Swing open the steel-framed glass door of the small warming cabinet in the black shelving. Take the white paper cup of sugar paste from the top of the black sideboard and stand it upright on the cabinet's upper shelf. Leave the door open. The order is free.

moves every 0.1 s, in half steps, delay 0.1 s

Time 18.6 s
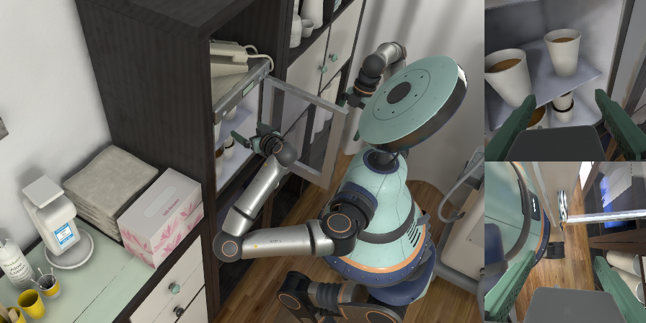C547 R589762522477595479430499572080e636733591 L508749513457540581588500547080e498766418

done
